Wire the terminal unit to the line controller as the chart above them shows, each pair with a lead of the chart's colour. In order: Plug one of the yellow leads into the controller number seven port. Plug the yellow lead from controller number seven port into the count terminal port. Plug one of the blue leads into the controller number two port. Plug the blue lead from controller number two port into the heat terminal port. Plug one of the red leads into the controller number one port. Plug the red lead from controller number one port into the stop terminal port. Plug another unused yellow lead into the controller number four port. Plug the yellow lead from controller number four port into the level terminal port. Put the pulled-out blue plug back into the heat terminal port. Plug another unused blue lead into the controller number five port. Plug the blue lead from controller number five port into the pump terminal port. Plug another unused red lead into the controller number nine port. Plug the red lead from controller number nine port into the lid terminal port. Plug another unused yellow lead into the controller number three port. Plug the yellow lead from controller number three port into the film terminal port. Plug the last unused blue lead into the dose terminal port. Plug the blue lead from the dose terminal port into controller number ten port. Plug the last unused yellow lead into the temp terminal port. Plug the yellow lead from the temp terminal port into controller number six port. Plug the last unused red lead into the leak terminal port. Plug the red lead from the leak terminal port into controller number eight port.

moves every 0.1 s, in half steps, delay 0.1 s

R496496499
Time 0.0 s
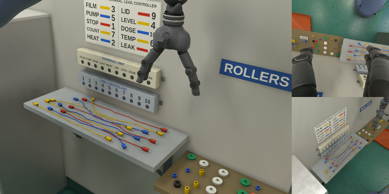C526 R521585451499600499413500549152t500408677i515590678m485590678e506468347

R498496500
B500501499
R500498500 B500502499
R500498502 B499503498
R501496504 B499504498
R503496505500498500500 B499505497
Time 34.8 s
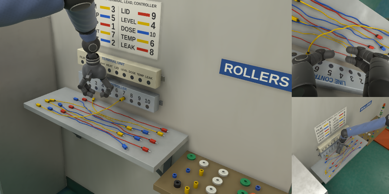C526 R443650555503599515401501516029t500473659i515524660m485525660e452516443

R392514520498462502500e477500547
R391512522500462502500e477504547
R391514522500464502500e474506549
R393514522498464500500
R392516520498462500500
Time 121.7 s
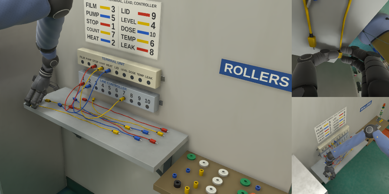C526 R366673569461592497485490402004t500484659i515509660m485513660e427530483

hold
R498488500
R498478500
R498462500
R496448499
R496430497498508498500
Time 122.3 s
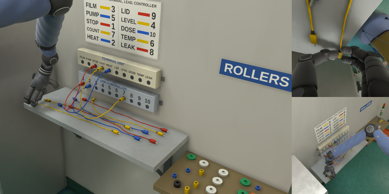C526 R366668569461592497484490402004t500484659i515509660m485513660e428525481

R495422493498516498500
R500426488500524500500
R507438481502532500500t500511494i500491495m500491496e541478446
R516448476502536500500
R521454471500536500500
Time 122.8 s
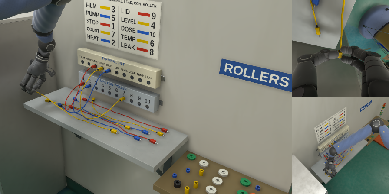C526 R368648566463593507461491408004t500485659i515510660m485513661e437516468

R524460465500536500500t500510494
R526458466500536498500t500511494i500490495m500490495
R526460464500534498500t500513492i500489494m500489494
R528460464500534498500t500514491i500488493m500488493e532486436
R528462462500536498500e530484436
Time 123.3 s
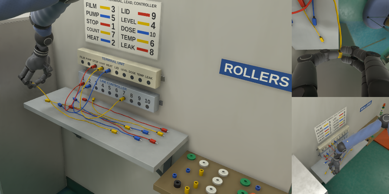C526 R375639557468593518435493424004t500485659i515509661m485513661e448512449

R528464464500536498500e528486438
R530468464500536498500e525490441
R532474464500536500500e523492443
R534482465500536498500
R534490465498534498500
